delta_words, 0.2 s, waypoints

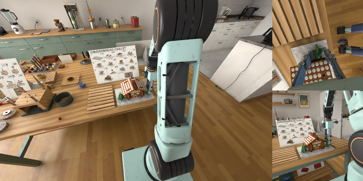R 101 509 511, 0 100 0, 28 0 -96, 48. Base. Camera 1387, 0 72 70, 100 0 0

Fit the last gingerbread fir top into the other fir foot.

R up 2 B500500500
